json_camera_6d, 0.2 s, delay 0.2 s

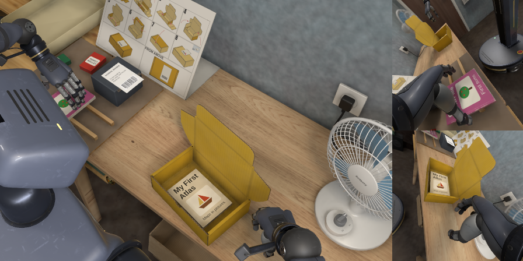R 155 250 1027, -1 60 80, -17 -79 59, 50, tips 15 14 124, 23 80 125, 7 79 125, -10 40 66, -21 39 59. L -417 -104 1379, 3 62 78, -78 -47 40, 96, tips 15 20 118, 21 -115 119, 4 -115 121, -13 -115 116, -28 -112 97. Base. Camera 1116, 1 -60 -80
{"right": {"position": [0.155, 0.250, 1.027], "rotation": [-0.985, 0.135, -0.112, -0.175, -0.788, 0.590], "gripper": 0.050, "thumb": [0.015, 0.014, 0.124], "index": [0.023, 0.080, 0.125], "middle": [0.007, 0.079, 0.125], "ring": [-0.010, 0.040, 0.066], "little": [-0.021, 0.039, 0.059]}, "left": {"position": [-0.417, -0.104, 1.379], "rotation": [-0.622, 0.623, -0.474, -0.783, -0.474, 0.404], "gripper": 0.096, "thumb": [0.015, 0.020, 0.118], "index": [0.021, -0.115, 0.119], "middle": [0.004, -0.115, 0.121], "ring": [-0.013, -0.115, 0.116], "little": [-0.028, -0.112, 0.097]}, "base": [0.000, 0.000, 0.000]}

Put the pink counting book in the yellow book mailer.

{"right": {"position": [0.155, 0.250, 1.027], "rotation": [-0.985, 0.135, -0.112, -0.175, -0.788, 0.590], "gripper": 0.051, "thumb": [0.015, 0.014, 0.124], "index": [0.023, 0.080, 0.126], "middle": [0.007, 0.079, 0.125], "ring": [-0.010, 0.041, 0.066], "little": [-0.021, 0.039, 0.059]}, "left": {"position": [-0.417, -0.097, 1.388], "rotation": [-0.621, 0.625, -0.474, -0.784, -0.475, 0.400], "gripper": 0.096, "thumb": [0.015, 0.021, 0.117], "index": [0.021, -0.114, 0.119], "middle": [0.004, -0.114, 0.121], "ring": [-0.013, -0.115, 0.117], "little": [-0.028, -0.112, 0.096]}, "base": [0.000, 0.000, 0.000]}
